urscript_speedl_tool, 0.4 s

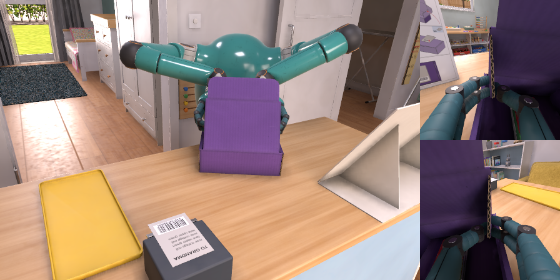R 6 357 857, -11 38 -92, -99 5 13, 0, tips 0 -7 144, 12 8 146, -12 7 145. L 199 357 849, 1 38 -92, -100 -4 -2, 0, tips 0 8 144, 12 -6 146, -12 -5 145. Base. Camera 1269, 1 42 91, 100 -3 0

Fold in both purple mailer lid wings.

speedl(in_tool([-0.022, 0.014, -0.002, 0.08, 0.26, -0.06]), a=5) # right
rq_move(254) # right
set_thumb([0.000, 0.000, 0.000]) # right
set_index([0.000, 0.000, 0.000]) # right
set_middle([0.000, 0.000, 0.000]) # right
speedl(in_tool([-0.024, -0.016, -0.003, -0.08, 0.26, 0.04]), a=5) # left
rq_move(254) # left
set_thumb([0.000, 0.000, 0.000]) # left
set_index([0.000, 0.000, 0.000]) # left
set_middle([0.000, 0.000, 0.000]) # left
set_base([0.000, 0.000, 0.000])
